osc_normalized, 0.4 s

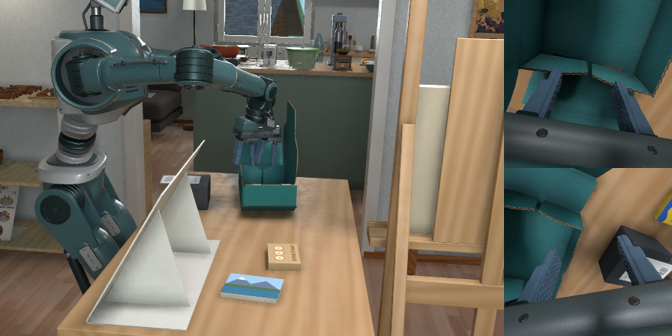R 458 -112 160, -19 8 -98, -80 -59 11, 66. L 518 136 82, 1 -11 -99, -100 -3 -1, 58. Base. Camera 414 -1687 590, 4 96 -28, 100 -3 2

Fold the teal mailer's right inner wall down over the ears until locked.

[0.049, -0.357, 0.001, 0.108, 0.090, 0.435, -0.21, 0.000, 0.000, 0.000, 0.000, 0.000, 0.000, -0.04, 0.000, 0.000, 0.000]
